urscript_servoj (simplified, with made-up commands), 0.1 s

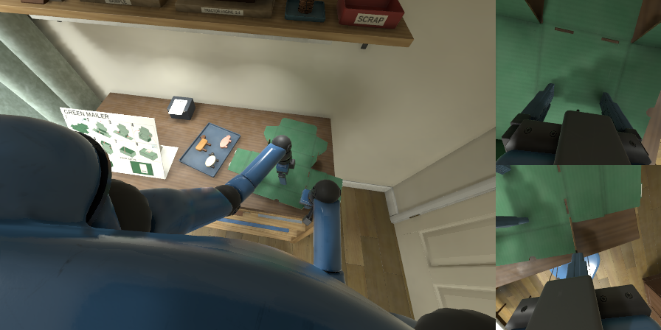R joints -16 -7 117 -2 -102 16, 397 -131 78, 14 0 -99, 0 -100 0, 0. L joints -20 24 66 14 -84 -70, 542 -14 18, 0 -26 -97, -100 0 0, 89. Torso joints 765. Base. Camera 85 23 834, 47 16 -87, 33 -94 0
right: servoj([-0.2804, -0.1267, 2.0427, -0.0349, -1.7856, 0.2757])
right: rq_move(255)
left: servoj([-0.3563, 0.4150, 1.1436, 0.2446, -1.4736, -1.2303])
left: rq_move(13)
set_torso([0.765])
set_base([0.000, 0.000, 0.0000])

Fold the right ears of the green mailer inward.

right: servoj([-0.2559, -0.0506, 1.9940, -0.0312, -1.8115, 0.2521])
right: rq_move(254)
left: servoj([-0.3549, 0.4250, 1.0859, 0.2495, -1.4309, -1.2424])
left: rq_move(11)
set_torso([0.764])
set_base([0.000, 0.000, -0.0001])
